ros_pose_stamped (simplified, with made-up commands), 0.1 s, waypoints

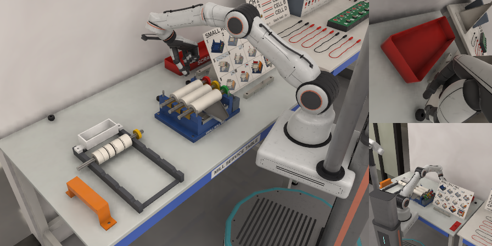R 684 -184 853, -34 13 -93, -9 -99 -10, 0, tips 13 50 173, 29 81 179, 9 61 103, -15 60 90, -31 56 82. Base. Camera -81 1126 1762, 40 -67 -63, -86 -51 0
pose: {position: {x: 0.6840, y: -0.1844, z: 0.8525}, orientation: {x: -0.982, y: 0.038, z: 0.177, w: 0.057}}
gripper: {position: 0.0002}
thumb: {thumb_x: 0.0131, thumb_y: 0.0499, thumb_z: 0.1727}
index: {index_x: 0.0287, index_y: 0.0814, index_z: 0.1793}
middle: {middle_x: 0.0087, middle_y: 0.0614, middle_z: 0.1029}
ring: {ring_x: -0.0147, ring_y: 0.0596, ring_z: 0.0899}
little: {little_x: -0.0309, little_y: 0.0564, little_z: 0.0815}
base: {forward: 0.0000, left: 0.0000, turn_left: 0.000}

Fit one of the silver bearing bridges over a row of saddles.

pose: {position: {x: 0.6593, y: -0.2472, z: 0.8552}, orientation: {x: -0.977, y: -0.047, z: 0.172, w: 0.120}}
gripper: {position: 0.0112}
thumb: {thumb_x: 0.0194, thumb_y: 0.0430, thumb_z: 0.1757}
index: {index_x: 0.0249, index_y: 0.0902, index_z: 0.1791}
middle: {middle_x: 0.0087, middle_y: 0.0617, middle_z: 0.1058}
ring: {ring_x: -0.0143, ring_y: 0.0581, ring_z: 0.0931}
little: {little_x: -0.0295, little_y: 0.0553, little_z: 0.0842}
base: {forward: -0.0003, left: -0.0008, turn_left: 0.000}
